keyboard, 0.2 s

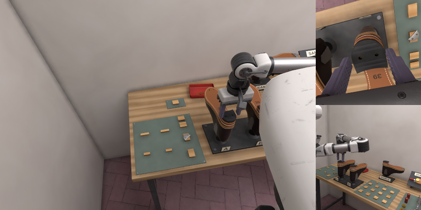R 234 590 501, 0 100 1, -99 0 -13, 57. Base. Camera 814, -6 72 69, 100 9 0

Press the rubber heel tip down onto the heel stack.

> x23
